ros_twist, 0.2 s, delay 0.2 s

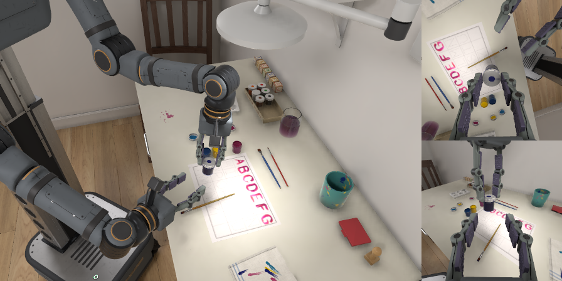R 528 47 179, 15 96 -24, 99 -16 -3, 53. L 535 139 196, -5 -14 -99, -88 -45 11, 35. Camera 813 -366 838, -34 62 -71, 88 48 0

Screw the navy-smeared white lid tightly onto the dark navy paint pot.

right_twist: {linear: {x: 0.019, y: 0.112, z: -0.029}, angular: {x: 0.00, y: 0.00, z: 0.00}}
right_gripper: {position: 0.053}
left_twist: {linear: {x: 0.001, y: -0.003, z: 0.000}, angular: {x: -0.02, y: 0.01, z: 0.01}}
left_gripper: {position: 0.020}
